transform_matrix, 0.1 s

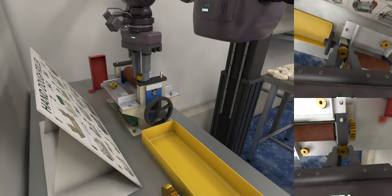R 404 -124 199, 0 0 -100, 5 -100 0, 26. L 471 76 199, 0 0 -100, 26 -97 0, 26. Base. Camera 696 527 391, -42 -78 -47, -88 48 -1
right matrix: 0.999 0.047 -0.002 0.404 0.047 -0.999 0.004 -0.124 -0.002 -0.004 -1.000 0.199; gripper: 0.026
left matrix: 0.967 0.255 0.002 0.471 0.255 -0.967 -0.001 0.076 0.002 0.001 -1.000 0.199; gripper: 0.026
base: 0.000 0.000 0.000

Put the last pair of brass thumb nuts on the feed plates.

right matrix: 0.988 0.152 -0.004 0.404 0.152 -0.988 0.004 -0.124 -0.003 -0.004 -1.000 0.200; gripper: 0.018
left matrix: 0.935 0.355 0.001 0.471 0.355 -0.935 0.000 0.076 0.001 0.000 -1.000 0.199; gripper: 0.018
